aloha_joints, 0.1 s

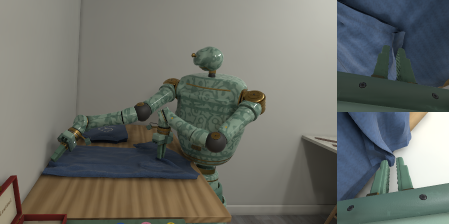R joints 79 -9 91 58 139 66 146, 728 -399 844, 77 9 -64, 52 49 70, 14. L joints 66 -7 -82 97 105 -131 50, 324 -109 845, -1 -1 -100, -100 9 1, 14. Torso joints 286. Base. Camera 1368 589 1319, -82 -54 -19, -56 82 11
[1.144, -0.117, -1.429, 1.696, 1.832, -2.287, 0.866, 0.12, 1.380, -0.161, 1.590, 1.016, 2.423, 1.156, 2.551, 0.13, 0.286, 0.000, 0.000, 0.000]

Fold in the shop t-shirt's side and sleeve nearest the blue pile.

[1.146, -0.117, -1.428, 1.694, 1.834, -2.287, 0.865, 0.23, 1.380, -0.162, 1.591, 1.017, 2.422, 1.156, 2.551, 0.22, 0.286, 0.000, 0.000, 0.000]
